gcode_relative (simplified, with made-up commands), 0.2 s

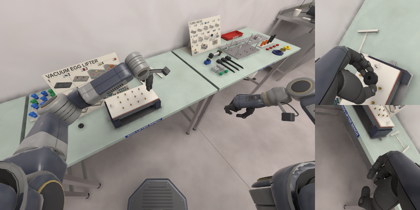R 421 -362 193, 1 0 -100, 42 91 1, 7, tips 17 31 107, 18 63 108, 7 43 74, -10 40 66, -21 39 59. L 585 45 224, 0 0 -100, -100 9 0, 22, tips 15 -29 124, 23 -66 125, 6 -65 125, -10 -43 56, -22 -42 51. Base. Head 0 52. Camera 109 -2 675, 61 0 -79, 0 -100 0

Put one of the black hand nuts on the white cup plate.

T2 G91 G1 X19.7 Y-0.4 Z-13.2 A0.0 B0.0 C0.0 S6.7
